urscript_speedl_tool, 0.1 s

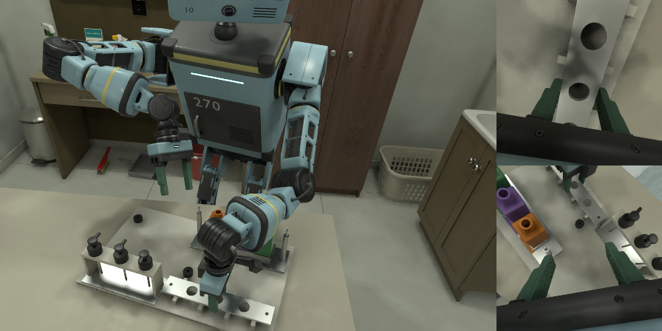R -151 593 713, 20 82 -54, -65 -30 -69, 70. L -28 765 510, 0 100 0, -29 0 -96, 47. Base. Camera 807, 4 58 81, 100 -6 0

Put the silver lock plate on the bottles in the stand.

speedl(in_tool([0.000, 0.000, 0.000, 0.00, 0.00, 0.00]), a=5) # right
rq_move(93) # right
speedl(in_tool([-0.004, 0.000, -0.130, 0.00, 0.00, 0.00]), a=5) # left
rq_move(169) # left
set_base([0.000, 0.000, 0.00])
